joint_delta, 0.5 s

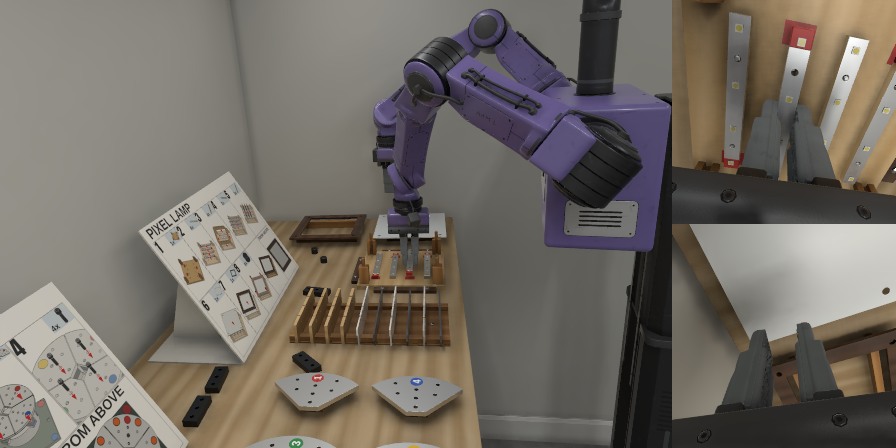R joints 143 19 0 94 -5 -58 18, 531 -341 131, 0 0 -100, 0 100 0, 23. L joints 126 -12 41 96 -28 -48 0, 417 -52 35, 0 -1 -100, 99 17 0, 13. Torso joints 777. Base. Camera 169 1060 531, 34 -88 -33, -94 -33 -8

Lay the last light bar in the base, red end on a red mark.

L489492492495494511499487 B500500500
